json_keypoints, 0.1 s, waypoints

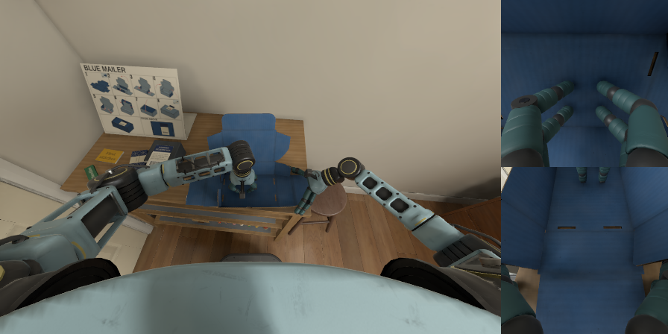R 394 -169 813, -1 70 -71, 100 1 0, 112, tips 18 -94 114, 19 92 115, -19 90 116, -19 -91 116. L 408 27 818, 4 1 -100, 0 100 1, 27, tips 19 23 131, 19 -20 130, -19 -22 131, -19 23 131. Base. Head 0 58. Camera 118 -3 1426, 53 0 -85, 0 -100 0
{"right": {"points": [395.0, -253.7, 898.3, 328.1, -169.9, 813.2, 459.8, -168.4, 813.1], "thumb": [17.6, -93.5, 113.7], "index": [18.6, 91.8, 114.9], "middle": [-18.6, 90.3, 116.1], "ring": [-18.6, -90.8, 115.7]}, "left": {"points": [403.3, 25.4, 938.1, 408.2, 50.2, 818.5, 408.4, 3.5, 818.0], "thumb": [18.6, 22.6, 131.1], "index": [18.6, -20.4, 130.4], "middle": [-18.6, -22.5, 130.9], "ring": [-18.6, 23.0, 131.1]}, "base": [0.0, 0.0, 0.000], "head": [0.000, 1.012]}

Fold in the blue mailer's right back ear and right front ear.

{"right": {"points": [405.3, -253.1, 902.9, 337.6, -169.5, 818.2, 469.3, -167.3, 817.6], "thumb": [18.7, -84.5, 120.2], "index": [18.6, 80.8, 122.7], "middle": [-18.6, 79.2, 123.9], "ring": [-18.6, -79.6, 123.6]}, "left": {"points": [401.9, 26.6, 929.6, 407.8, 57.9, 809.8, 408.2, -3.7, 809.6], "thumb": [18.5, 24.8, 132.7], "index": [18.6, -33.4, 133.4], "middle": [-18.6, -22.8, 131.0], "ring": [-18.6, 22.7, 131.2]}, "base": [0.4, 0.5, 0.000], "head": [0.003, 1.011]}
